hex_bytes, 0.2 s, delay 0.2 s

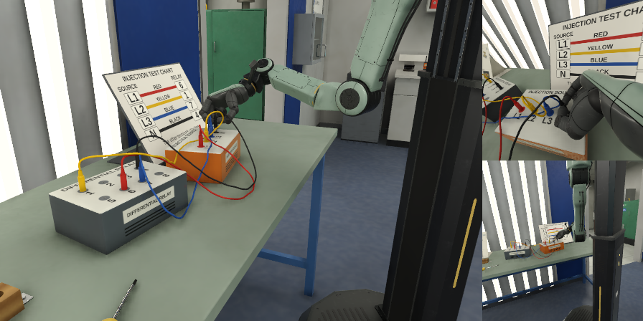R -79 283 1110, -16 68 -72, -96 5 26, 0, tips 24 45 128, 24 70 131, 8 54 76, -14 52 67. Base. Camera 400, 0 34 94, 100 0 0

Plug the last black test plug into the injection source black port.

8128027E77FA8967EEFFF800800800800800800800800800800800800800800800
